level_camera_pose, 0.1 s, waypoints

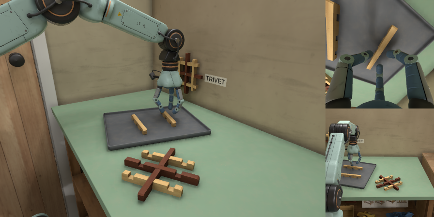R 26 280 743, -1 100 -1, 95 1 32, 37, tips 0 -27 147, 23 13 146, -23 13 146. Camera 332, 0 35 94, 100 0 0
R506570436499600499595501532037t500500500i500500500m500500500

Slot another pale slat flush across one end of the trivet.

R507571436500600499595501532038
